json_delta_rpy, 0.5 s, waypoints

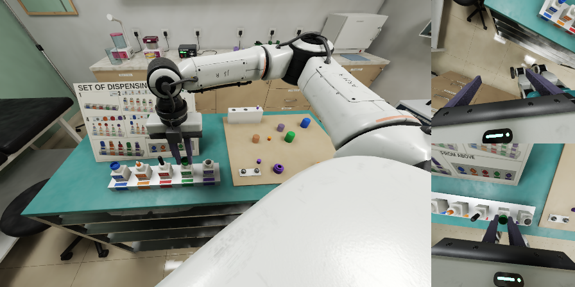R 424 -133 111, 1 0 -100, -54 -84 -1, 25. L 329 310 250, 0 0 -100, 0 -100 0, 128. Base. Head -36 46. Camera 134 -47 481, 56 -41 -72, -59 -81 0

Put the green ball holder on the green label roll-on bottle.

{"right": {"position": {"x": -0.1, "y": 0.0, "z": -0.6}, "rotation": {"roll": 0.0, "pitch": 0.4, "yaw": -0.2}, "grip": 0.30}, "left": {"position": {"x": 0.6, "y": -0.6, "z": -0.4}}, "base": {"forward": -0.6, "left": 0.0, "turn_left": 0.0}, "head": {"pan": 0.3, "tilt": -0.1}}
